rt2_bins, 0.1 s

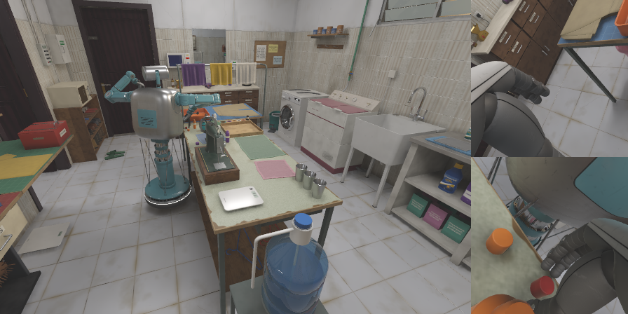R 268 -133 818, 0 0 -100, -80 61 0, 40, tips 15 19 124, 21 74 125, 4 75 125. L 391 411 1095, 0 0 -100, -100 0 0, 96, tips 15 12 123, 21 -106 124, 4 -106 125. Base. Camera -1637 -1167 1576, 86 23 -46, 27 -96 1

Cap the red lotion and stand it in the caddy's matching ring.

0 128 128 128 128 128 128 177 128 128 128 128 128 128 128 128 128 128 128 128 128 128 128 0 128 128 128 128 128 128 128 128 128 128 128 128
